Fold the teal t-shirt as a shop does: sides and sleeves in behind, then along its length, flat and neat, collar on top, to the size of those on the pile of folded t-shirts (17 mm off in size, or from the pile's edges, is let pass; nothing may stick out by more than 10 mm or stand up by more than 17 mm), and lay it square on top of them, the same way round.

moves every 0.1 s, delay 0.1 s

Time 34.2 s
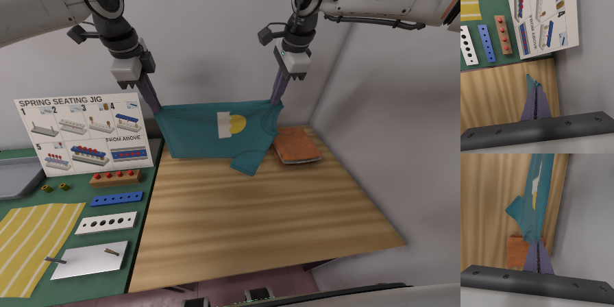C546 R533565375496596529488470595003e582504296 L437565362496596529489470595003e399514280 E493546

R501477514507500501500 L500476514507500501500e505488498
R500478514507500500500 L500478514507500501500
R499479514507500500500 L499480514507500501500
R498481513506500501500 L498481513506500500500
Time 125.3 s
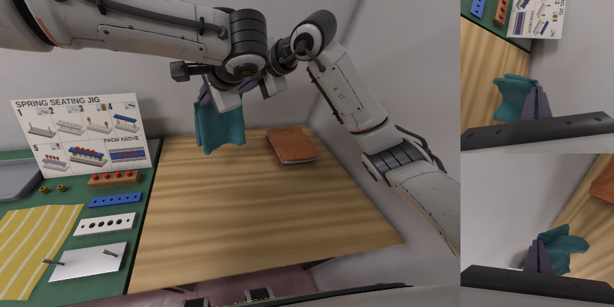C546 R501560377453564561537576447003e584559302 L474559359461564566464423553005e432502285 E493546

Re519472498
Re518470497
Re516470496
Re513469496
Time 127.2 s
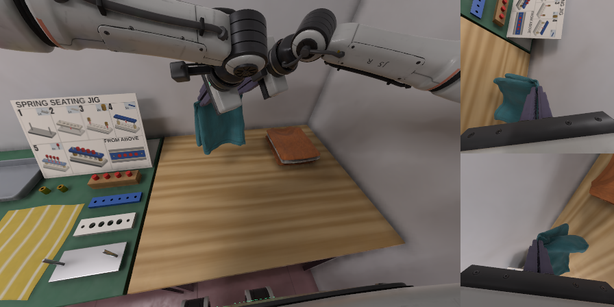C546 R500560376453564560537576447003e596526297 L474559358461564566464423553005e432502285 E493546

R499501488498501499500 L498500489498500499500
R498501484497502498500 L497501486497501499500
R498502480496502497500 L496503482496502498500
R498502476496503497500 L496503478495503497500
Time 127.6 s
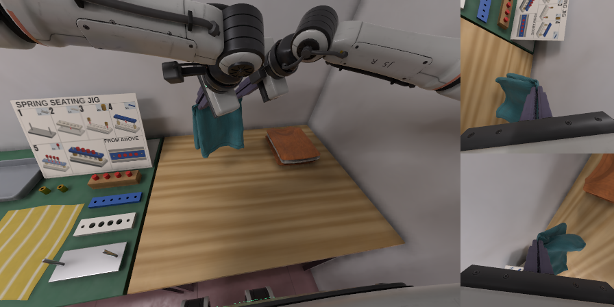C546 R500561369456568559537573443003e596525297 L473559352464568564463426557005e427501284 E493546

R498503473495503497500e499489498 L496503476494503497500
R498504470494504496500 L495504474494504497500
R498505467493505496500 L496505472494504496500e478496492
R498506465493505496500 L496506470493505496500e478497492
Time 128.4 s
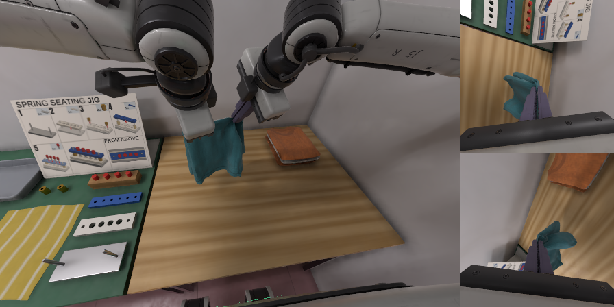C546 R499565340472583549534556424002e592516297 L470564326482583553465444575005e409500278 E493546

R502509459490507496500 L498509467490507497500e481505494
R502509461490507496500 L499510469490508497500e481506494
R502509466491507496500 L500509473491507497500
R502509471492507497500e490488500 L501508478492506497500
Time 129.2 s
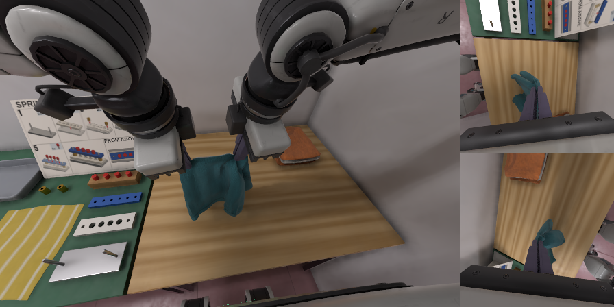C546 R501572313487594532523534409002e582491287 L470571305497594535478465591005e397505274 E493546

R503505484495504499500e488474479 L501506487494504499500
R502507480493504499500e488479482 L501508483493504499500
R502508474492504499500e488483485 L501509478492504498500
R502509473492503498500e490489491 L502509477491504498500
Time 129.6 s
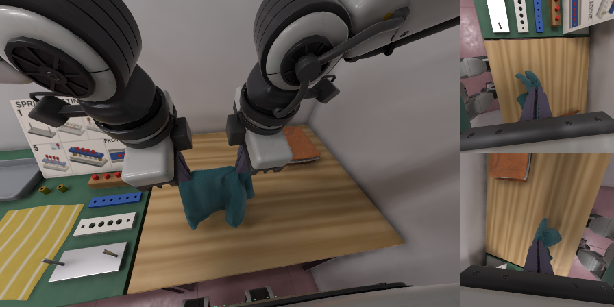C546 R502575304490597524517525405002e577481278 L470574298501597525483475595005e395507274 E493546

R502509475492503498500e493495497 L502509479491503499500
R502508479492502499500e497499500 L501508482493502499500
R502507482493501499500e499500501 L501506484494501499500
R501505487495501499500e499501502 L501505488495501499500
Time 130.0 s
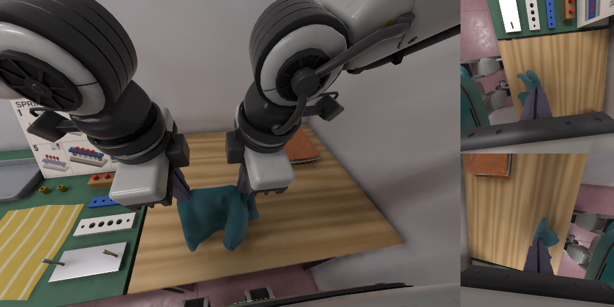C546 R503579294493599513514514402002e575479277 L471578289503599515486486598005e394509274 E493546

R501503491496501500500e499501502 L501504492496501500500
R501502495 L500502495
R500501499499500500500 L500500498499500500500
R500500500 L500500500
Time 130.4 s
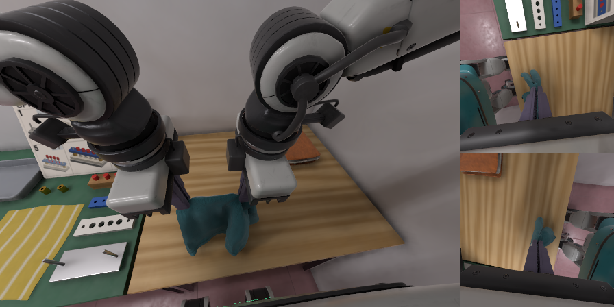C546 R503580292493599510513511401002e574480278 L471579287504599511486490599005e394510275 E493546

hold
hold
hold
hold
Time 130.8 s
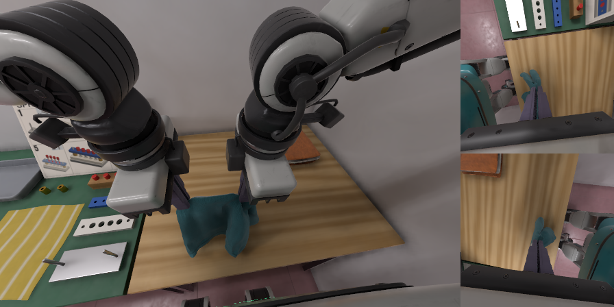C546 R503580292493599510514511401002e574480278 L471579287504599511486490599005e394510275 E493546

hold
hold
hold
hold
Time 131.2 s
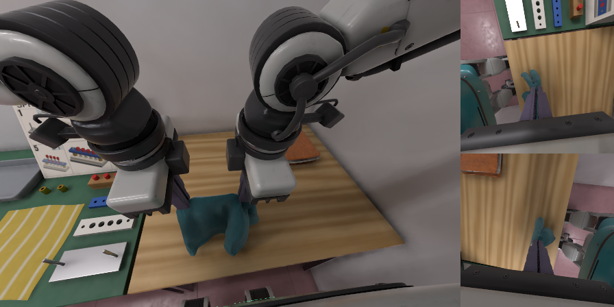C546 R503580292493599510513511401002e575480278 L471579287504599511486490599005e394510275 E493546

hold
hold
hold
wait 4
R499502505 L499502505
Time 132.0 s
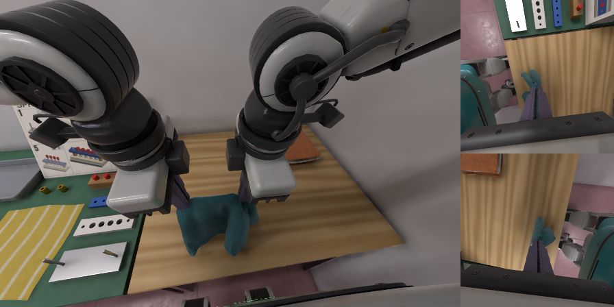C546 R503580292493599510513511401002e575480278 L471579287504599511486490599005e394510275 E493546

R499505510 L498505510
R498507514499500500500 L498506513499500500500
R498507515 L498507515
R498507516 L498508516
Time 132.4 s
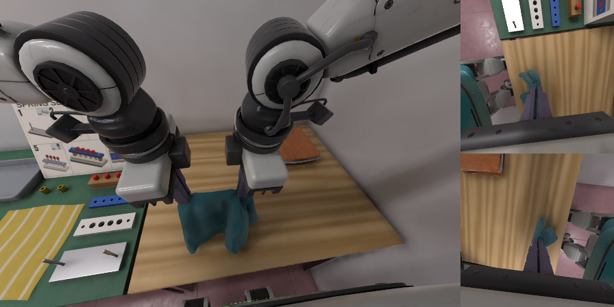C546 R502583297493599509514509401002e573482281 L470581293504599510486491599005e393513276 E493546

R498508517499500500500 L498509517499500500500
R498510518 L498510518
R498512519 L497511519
R498512519500500500500 L497512519
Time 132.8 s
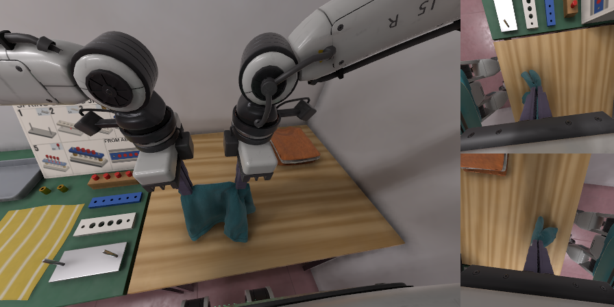C546 R501587305493600507514508401002e571486286 L469586300504600509486492599005e394517278 E493546

R498513519499500499500 L497513519499500500500
R497514520 L497514520
R497515521 L497515521e503507504
R497516520499500500500 L497516521499500499500e503507504
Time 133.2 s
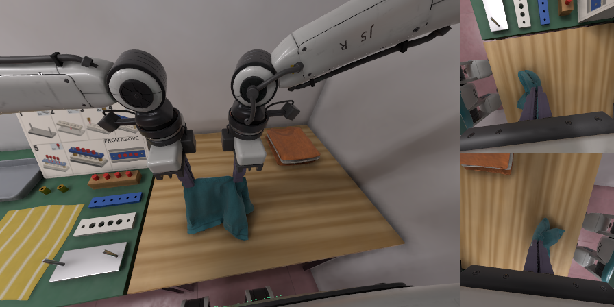C546 R500593314494600506514507401002e568491291 L468592309504600507486493599005e395521280 E493546

R498516520 L498516522
R498517520 L497518521
R498518520499501500500 L497518520499500500500
R497518520 L497518520
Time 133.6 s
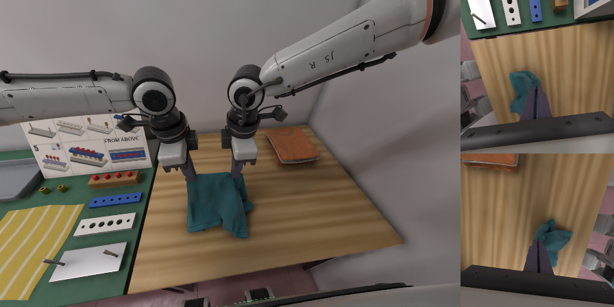C546 R499601322495600504513505401002e565498297 L467600319505600506486495599005e396526282 E493546

R497518519499500500500 L497519520499500500500
R498519518 L497519519
R498519518499500500500 L498519519499500500500
R498519518 L498520518
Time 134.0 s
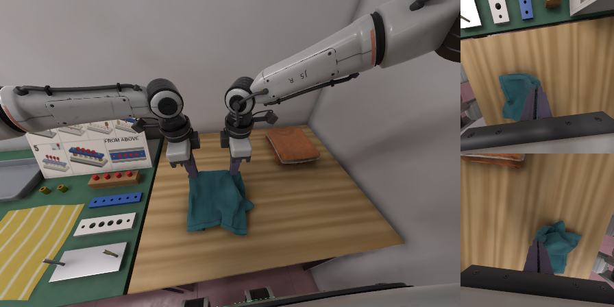C546 R498609331495600502514503401002e561506302 L466608327505600504486497599005e399531285 E493546

R498519517499500500500 L498520517499500500500
R498519516499500500500 L497519516
R498518515499500500500 L498519515499500500500
R498518514499500500500 L498518515499500499500e508509504
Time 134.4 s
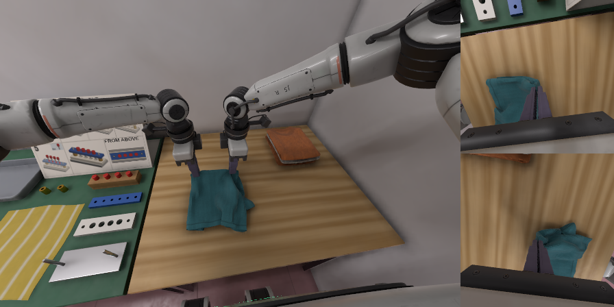C546 R497618338495600500514501401002e558514306 L465617334505600502486499599005e403537287 E493546

R498517513498500500500 L498518514498500499500e509507504
R498516512 L498517512498500500500e510509505
R499516511498500499500 L499516511498500500500
R499516510498500499500e493522505 L499515510498500500500
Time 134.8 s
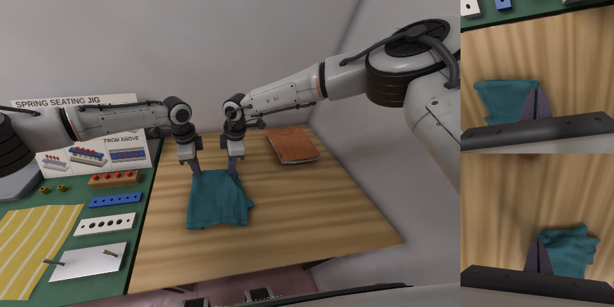C546 R496625343495600497514498401002e554522308 L464624340505600499486502599005e408541289 E493546

R499514509498500500500e499522504 L499514509
R500512508e497519504 L499513508499500500500
R500510507499501500500 L499511507498500500500
R499506504 L499506504
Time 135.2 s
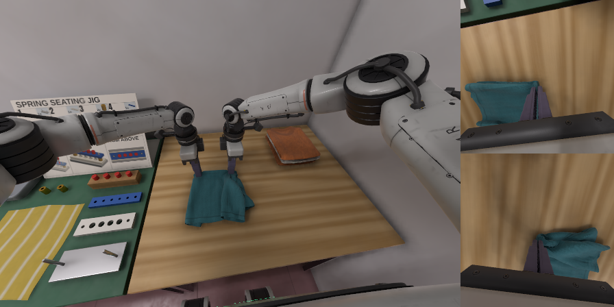C546 R495630347495600495513495401002e553530309 L463630344506600496486505599005e412545291 E493546

R500503501
hold
hold
hold
hold
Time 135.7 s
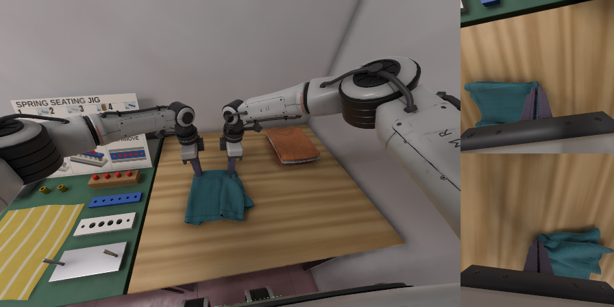C546 R495631347495600495513495401002e552531310 L463630344506600495486505599005e413545291 E493546

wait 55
R500501500500500500512 L500502500500500500510
R500500502 L499502502500500500509
R500500504499500500526 L499501504500500500523
R499500506 L499501506
R499500506 L500500506
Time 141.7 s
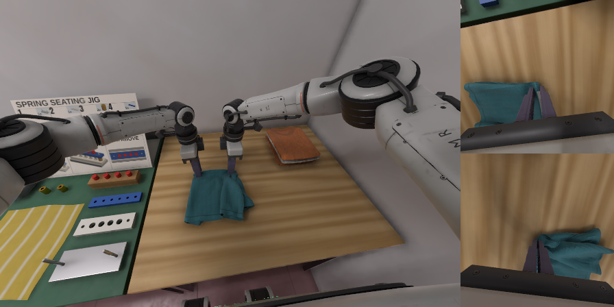C546 R495631348495600494513495401024e552532309 L463630345506600495486506599014e414546291 E493546

R499499504 L500499504
R499498502 L500498502
R499493501501500500500 L500493501501500500500
R499487502 L500487501
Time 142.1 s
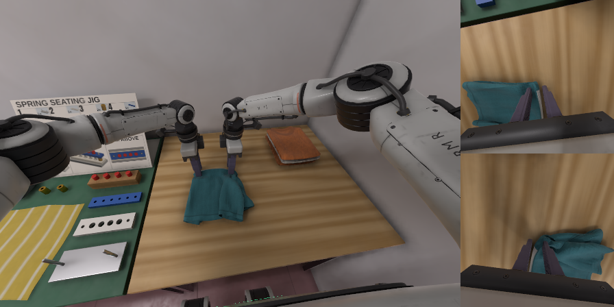C546 R495630350495600494513495401028e551531309 L463630346506600495486505599028e414545291 E493546

R500483502501500500500 L499482501501500500500
R500480501501500500500 L500480501501500500500
R500478498501500500500 L500478498501500500500
R501477494501500500500 L500477493501500500500
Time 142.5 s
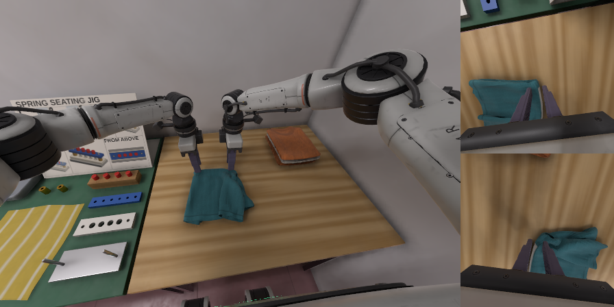C546 R495622350495600496513497401028e553526309 L463622347506600497486504599028e412541291 E493546

R503476488502500500500 L499476487502500500500e484483494
R504476482502500500500 L499476481502500500500e481481492
R504478477 L499478476502500500500
R505482475501500500500 L499482473
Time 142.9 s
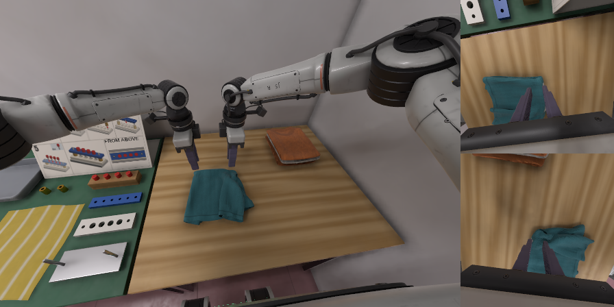C546 R496612344495600499513499401028e559516306 L463612340506600501486500599028e404534288 E493546

R505486475 L499486473
R505490475 L499490473
R505493475 L498493473
R505494475 L498494474e487492491
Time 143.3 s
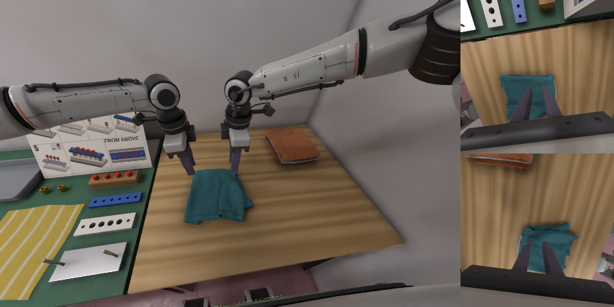C546 R498606333495600500513501401028e565508303 L462606328506600501486499599028e397531283 E493546

R504495477 L499496475
R504497478 L499497477
R504499481 L499498480
R503499485 L499499484
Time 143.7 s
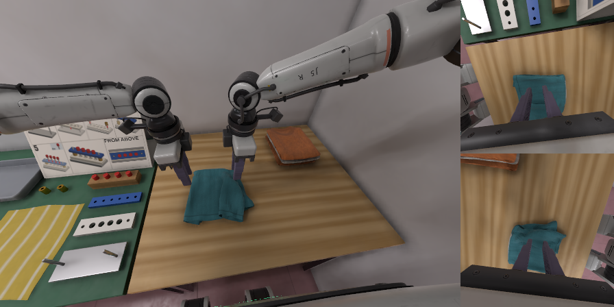C546 R500604323495600500513500401028e568504300 L462604318506600501486500599028e392528280 E493546

R502499492 L499500491
hold
hold
hold
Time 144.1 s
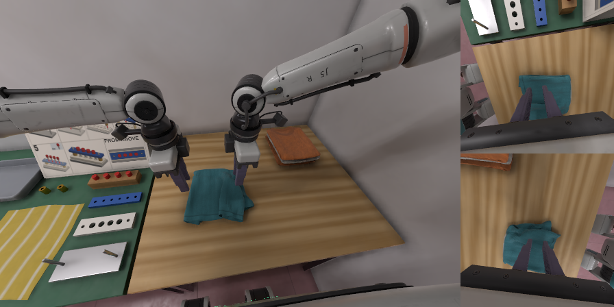C546 R501604320495600500513500401028e569503300 L461604314506600501486500599028e391528279 E493546

R500503495 L500503496500500501500
R500506490500500500503 L500507492501500501503
R501509486501499499500 L500510489502500501500
R501512483501500499504 L499513487502500501504
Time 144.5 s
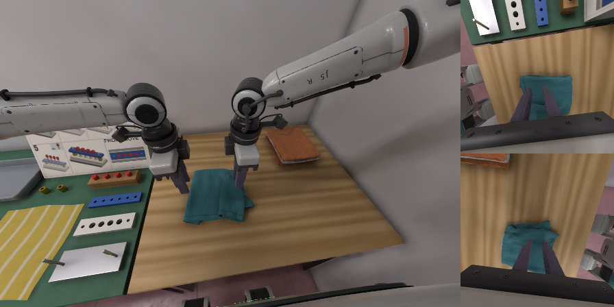C546 R501605317495600500513500401028e568503300 L461606312505600502486499599028e391529279 E493546

R501515481501500499500 L499516485501500501500
R501517481 L499518485501500501503
R501519481501500499500e487497500 L500519486502500501500
R501521481e472484494 L500520486502500501500e500505501
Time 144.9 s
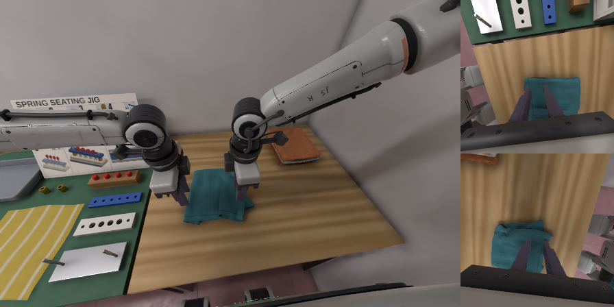C546 R502612309497600501514502401032e564502300 L461613306503600504486496599032e389532278 E493546

R500522482e456474486 L500522487501500501500e501506502
R501522485501500500500e449476482 L500522489501500501500
R502522489501500499500e453486484 L500522491501500501500
R501519492e464496491 L501521493
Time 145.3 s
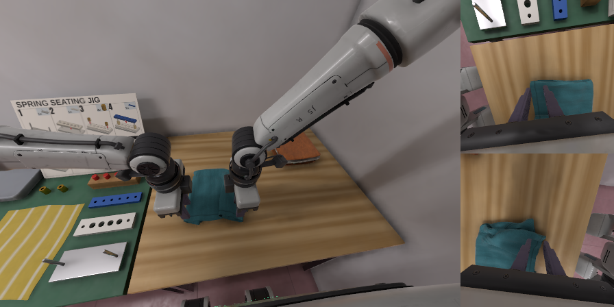C546 R502622302498600503514503401032e544493293 L461622301501600507486494599032e390536279 E493546

R500512495e481501497 L501520494
L501517496
L500510498
hold
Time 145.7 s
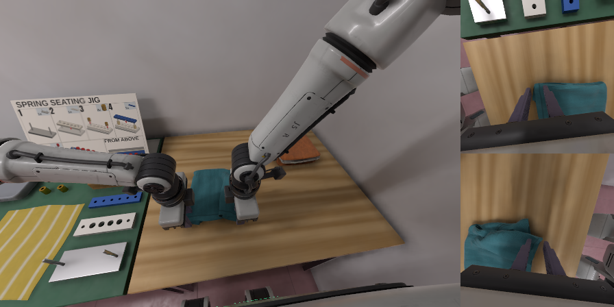C546 R502627300498600503513503401032e539493292 L461631298501600507486494599032e391540280 E493546

hold
hold
R500503499500496500500 L500501500
R501506499500492500500 L500502499501500500500
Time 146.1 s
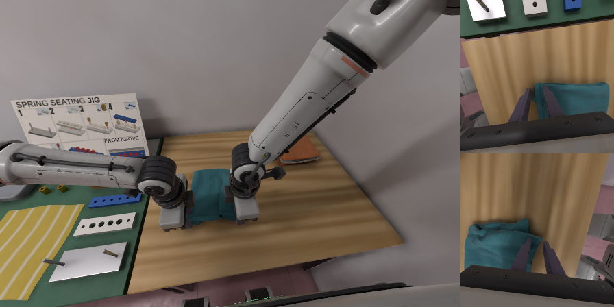C546 R502627300498600503516503401032e539493292 L461631298501600507486493599032e391540280 E493546

R501508498500491500500e504508507 L500503499
R501509498500490500500e505510508 L499503499
R502509498500491501500e504509507 L499503499
R502509499501492501500e503509507 L500503499
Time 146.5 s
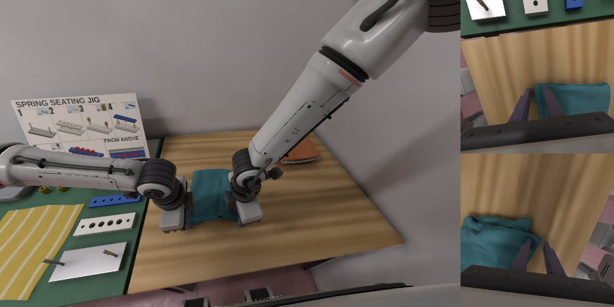C546 R503631299497600502530503405032e541497295 L461632298501600508486492599032e391540280 E493546

R501508499500495500500e502508506 L500503499
R501507499e501507504 L499503499
Re501504502
R501501499500500500497 L500502499499500500496
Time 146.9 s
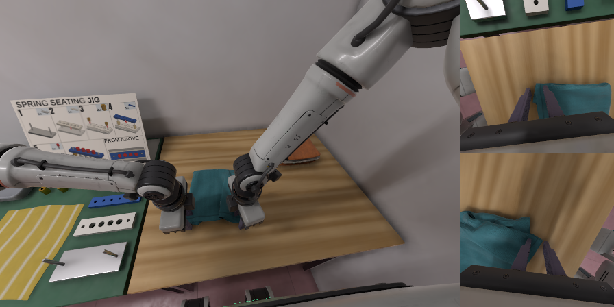C546 R503633299497600503534503406032e542500297 L461632298501600508486492599032e390541280 E493546

R500502500 L500502501
R500502501 L499502501499500500491
R500501502500500499492 L499502502
R499502503500500500490 L499502503500500500486
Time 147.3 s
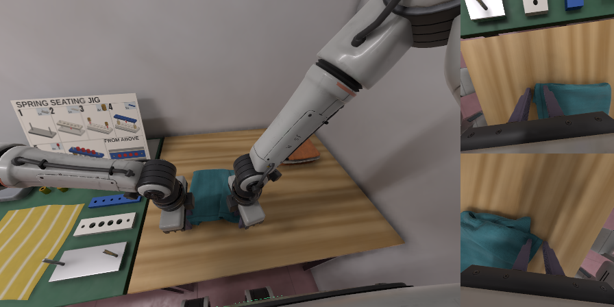C546 R503633299497600503534504406024e541500297 L461632298501600508486492599024e390541280 E493546

R499501503 L499502502
R499501503499500500494 L499502502499500501495
R499502503 L500502503
R499501503500501500496 L500502503499500500496
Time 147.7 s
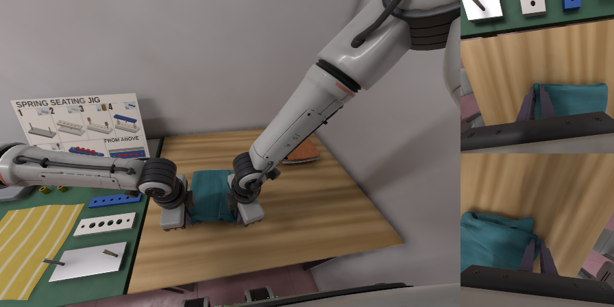C546 R503633300497600503535504406013e543500298 L461632299500600508487492599013e391540280 E493546

R499501503 L499502503
R499501503500500499495 L499502503500500500495
R499502503 L499502504500500500495
R500501503
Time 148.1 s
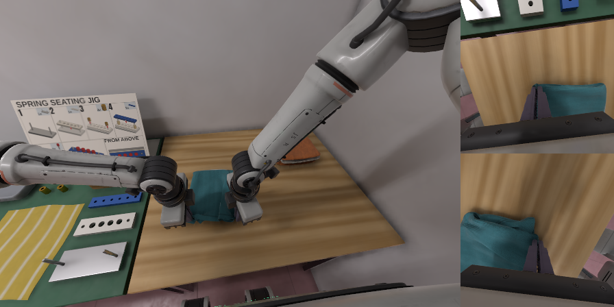C546 R502633302497600503534504406003e542501298 L461632301501600508487492599004e391540280 E493546

hold
L500502501
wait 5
R500501497499500500500 L500502497499500500500
R501501494498500499500 L500501494498500500500
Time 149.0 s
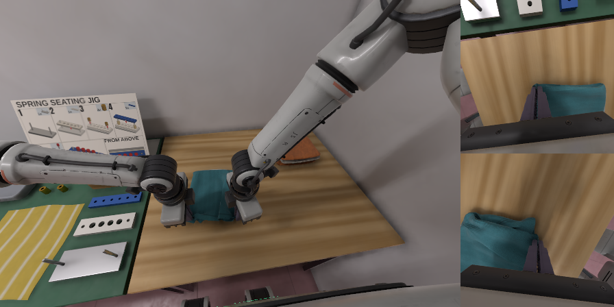C546 R502633302497600503534504406003e543501299 L461632301501600508487492599004e391540280 E493546

R501500490497500499500 L501501489496500499500
R502499487496500499500 L502500486495500499500
R502499485495500498500 L502500485495500500500
R502500484495500498500 L502501484495500500500
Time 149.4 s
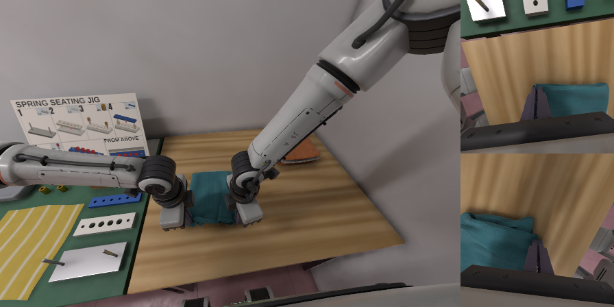C546 R503632297499600498534499406003e544502299 L461632296501600503486497599004e391541280 E493546

R502500483495500498500 L502501483495500499500
R502500483495500498500 L502501482494500499500
R503500484495500498500 L503501482494500499500
R502500484495500499500 L503501483495501499500
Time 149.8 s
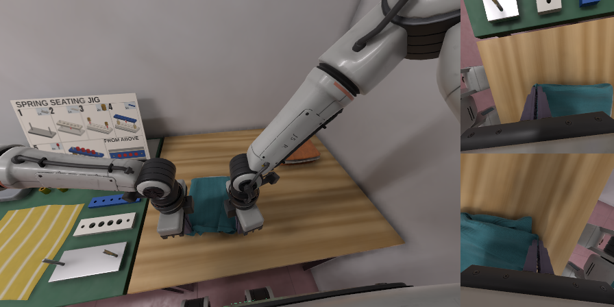C546 R504632290502600491534491406003e545503300 L462632289502600496486505599004e390542280 E493546

R502501485495500499500 L502501484495501500500e500498501
R502501487496500499500 L501501486495500500500
R502500489497500499500 L501502488496500499500
R501499491497500499500 L501501490497500499500
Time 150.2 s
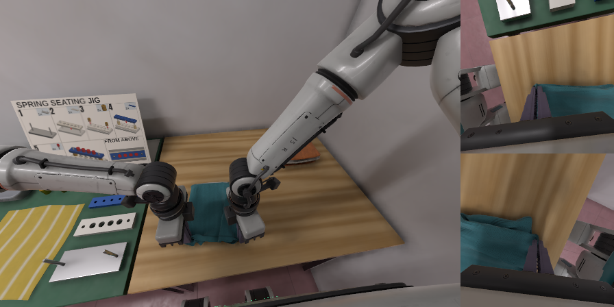C546 R505633284503599485534485407003e545505301 L463632283503599490487511599004e390542279 E493546

R501494496 L501495494
R501487502e512495498 L500488499498500500500
R501479505e515490496 L500480503
R500475506501500500500e517487494 L500476505
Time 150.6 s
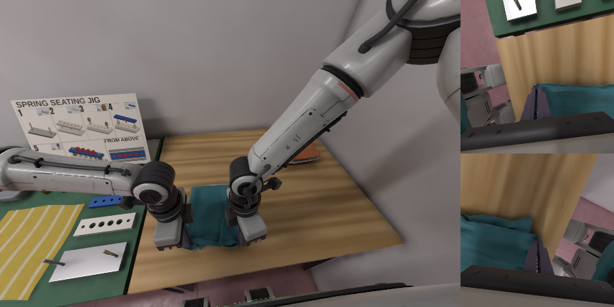C546 R505628283504599483534483407003e550502300 L463628282504599487487513598003e389539279 E493546

R501473508 L499474507
R502473510501500500500 L499473509
R501473513502501500500 L499473511501500500500
R502474515502502501500 L499474513
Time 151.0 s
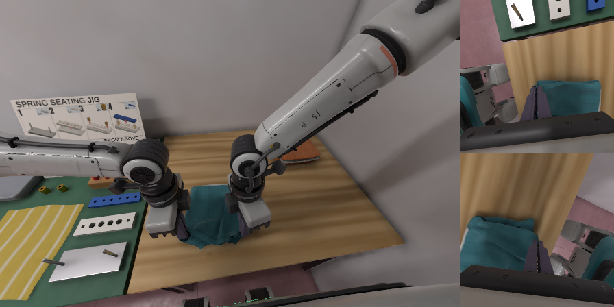C546 R506616287503599485533485407003e558496296 L463616285504599487487513598003e388533278 E493546

R502477516502503501500 L499476514501500501500
R502480517502504500500 L499479515501500501500
R501483515502504500500 L499483514502500500500e502487499
R501487513 L499488511e501490499
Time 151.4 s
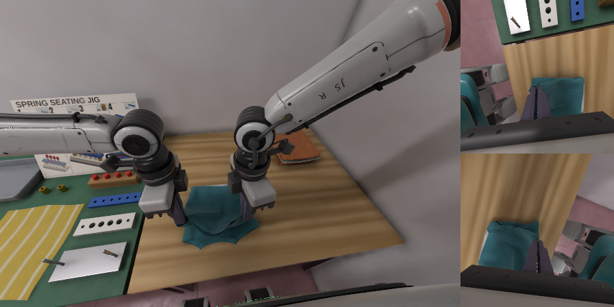C546 R506606294502599488529488405003e564492293 L462606291503599489487511598003e389528277 E493546

R501493507501501500500 L500493506e501496500
hold
hold
hold
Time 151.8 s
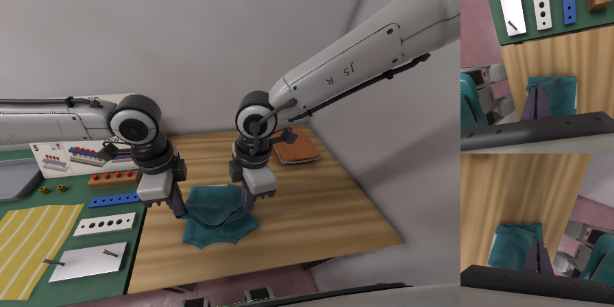C546 R507604296501599490527490404003e565491292 L462604293503599490487510599003e389527277 E493546

hold
hold
R500493509500501500500 L499493508501500500500
R500485518501501501500 L497485516502500500500
R501481524502502501500 L497480522502500501500
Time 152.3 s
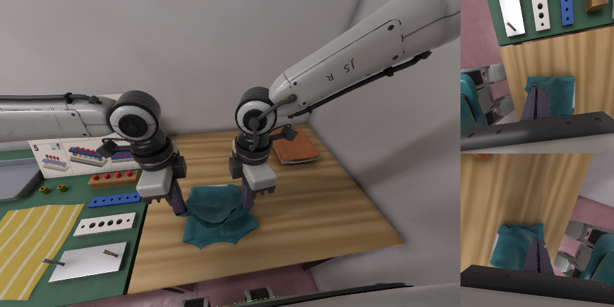C546 R507601300501600490527491404003e567491292 L462600297503600492487509599003e389526277 E493546

R501481528502502500500 L496480526502500501500
R500482533503502500500 L496481530503500500500
R500484536504502501500 L494484534504500500500
R500486541504502501500 L494486539505500501500
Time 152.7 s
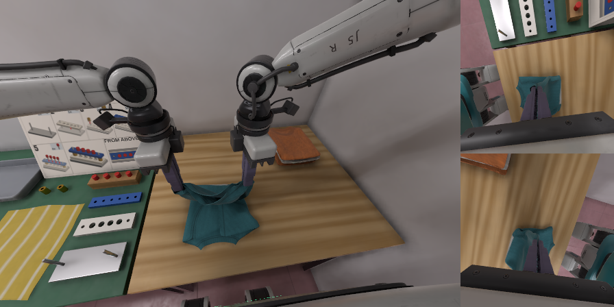C546 R507593314499600494524495403003e569491292 L460592310503600496487505599003e391523278 E493546

R500489545505502501500 L494488543505500501500e511493506
R500492547506502501500 L493492545506500501500e511494506
R499495548506502501500e499516512 L493496546506500501500e512499507
R499501549506502501500e498521514 L493503546507500501500e512504508
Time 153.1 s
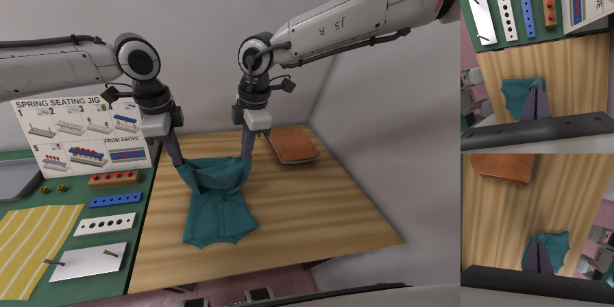C546 R506589335498600502521502402003e568496296 L457588329501600503487497599003e396522281 E493546

R500509549507502501500e494520513 L493510546507500501500e512507509
R499514547508502501500e494524514 L493515544507500501500e511509510
R499518544507503501500e493525514 L494518541507500501500e512511509
R499522540506502501500 L495521537507500501500e511512508
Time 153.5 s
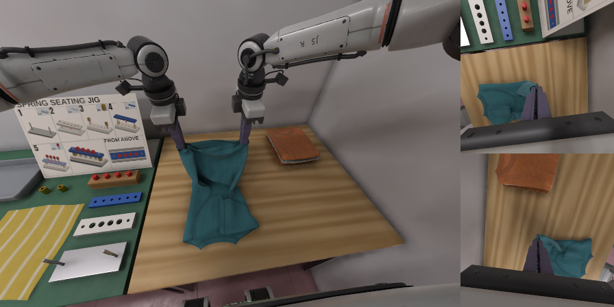C546 R506594355496599511517511402003e565507302 L454594348500599512487488598003e402525285 E493546

R499523535507502501500 L496523533506500501500e511512507
R499523530506502501500 L497524529506500500500
R498524526505502501500e495525509 L497524525505500500500
R499524522505501501500 L497523520504500501500
